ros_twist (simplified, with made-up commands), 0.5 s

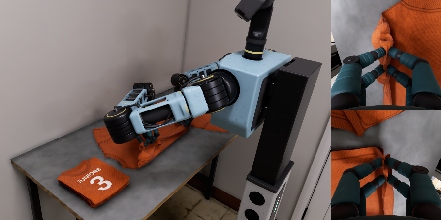R 361 -140 51, -30 0 -95, -95 -1 30, 0, tips 18 -9 128, 19 6 128, -19 8 129, -19 -8 128. L 359 158 82, -24 9 -97, 97 -3 -24, 0, tips 19 10 128, 19 -7 128, -19 -8 128, -19 8 128. Base. Camera -272 936 747, 52 -73 -45, -79 -61 8

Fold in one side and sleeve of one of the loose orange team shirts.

right_twist: {linear: {x: 0.024, y: 0.000, z: -0.008}, angular: {x: 0.01, y: 0.19, z: 0.00}}
right_gripper: {position: 0.000}
right_thumb: {thumb_x: 0.000, thumb_y: 0.000, thumb_z: 0.000}
right_index: {index_x: 0.000, index_y: 0.000, index_z: 0.000}
right_middle: {middle_x: 0.000, middle_y: 0.000, middle_z: 0.000}
right_ring: {ring_x: 0.000, ring_y: 0.000, ring_z: 0.000}
left_twist: {linear: {x: 0.069, y: 0.000, z: -0.023}, angular: {x: -0.01, y: 0.19, z: -0.38}}
left_gripper: {position: 0.000}
left_thumb: {thumb_x: 0.000, thumb_y: 0.000, thumb_z: 0.000}
left_index: {index_x: 0.000, index_y: 0.000, index_z: 0.000}
left_middle: {middle_x: 0.000, middle_y: 0.000, middle_z: 0.000}
left_ring: {ring_x: 0.000, ring_y: 0.000, ring_z: 0.000}
cmd_vel: {linear: {x: 0.000, y: 0.000}, angular: {z: 0.000}}
